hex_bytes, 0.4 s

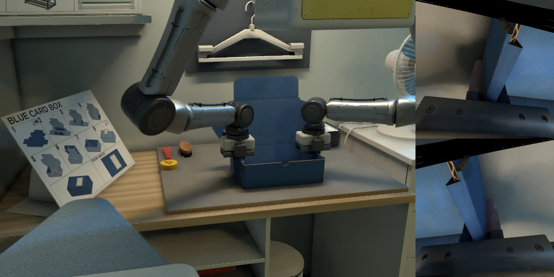R 320 432 1154, 0 100 0, 99 0 17, 9. L 83 432 1115, 0 100 0, 99 0 17, 9. Base. Camera 479, 0 28 96, 100 2 0

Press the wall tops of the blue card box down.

80080085C800800800E7F8017F58547FE810800E80800800800
